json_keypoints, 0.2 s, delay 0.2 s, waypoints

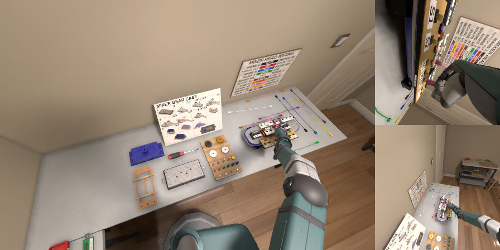R 616 589 125, 90 14 -42, -17 98 -4, 0, tips 17 42 106, 19 52 108, 7 46 62. Base. Head 82 58. Camera -55 237 931, 8 53 -85, 99 -14 0
{"arm": {"points": [508.1, 572.7, 174.6, 617.6, 579.0, 124.9, 614.2, 598.7, 124.1], "thumb": [17.0, 42.3, 105.9], "index": [19.0, 51.9, 108.0], "middle": [6.7, 45.7, 61.9]}, "base": [0.0, 0.0, 0.000], "head": [1.432, 1.014]}

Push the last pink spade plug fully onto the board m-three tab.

{"arm": {"points": [504.4, 566.7, 150.4, 613.5, 571.9, 99.7, 610.0, 591.6, 98.2], "thumb": [22.9, 67.9, 83.9], "index": [26.0, 27.7, 85.5], "middle": [6.6, 45.9, 61.6]}, "head": [1.422, 1.013]}
